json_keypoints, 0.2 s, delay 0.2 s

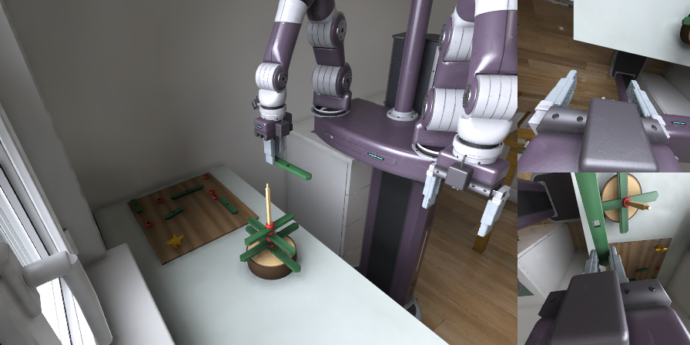R 361 -105 1083, 1 0 -100, 100 8 1, 21. L 281 347 1120, 0 0 -100, 0 -100 0, 94. Base. Camera 842 544 1529, -47 -71 -52, -81 58 -6
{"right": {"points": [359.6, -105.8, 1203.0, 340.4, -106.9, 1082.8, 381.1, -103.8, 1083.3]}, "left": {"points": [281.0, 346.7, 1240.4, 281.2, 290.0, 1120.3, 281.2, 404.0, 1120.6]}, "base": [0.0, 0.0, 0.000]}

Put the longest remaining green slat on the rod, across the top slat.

{"right": {"points": [423.1, -101.0, 1199.1, 408.2, -101.8, 1079.0, 440.3, -99.4, 1079.3]}, "left": {"points": [282.1, 346.8, 1240.1, 282.3, 290.1, 1120.0, 282.2, 404.1, 1120.3]}, "base": [0.0, 0.2, 0.000]}
